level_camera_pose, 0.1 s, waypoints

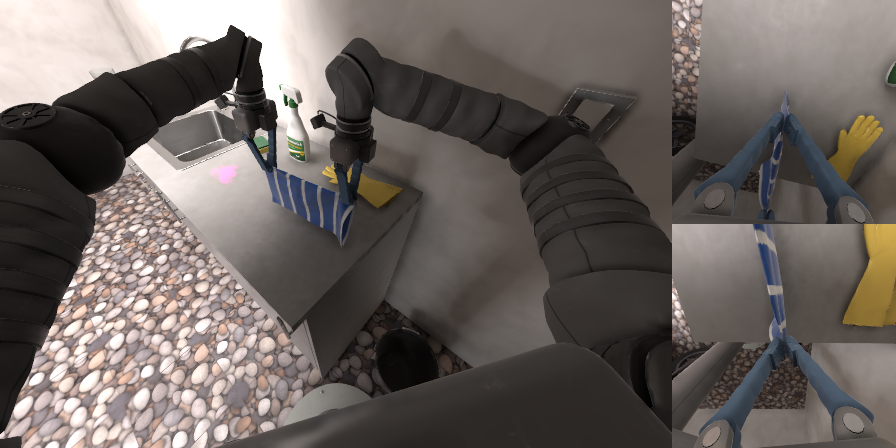R 32 356 413, 0 100 0, 52 0 85, 2. L -188 355 547, 0 100 0, 52 0 85, 2. Camera 516, 0 74 68, 100 0 0
R508589353500600500552500585002 L453589387500600500552500585002

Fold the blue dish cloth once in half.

R508589353500600500552501585000 L453588387500600500552500585000
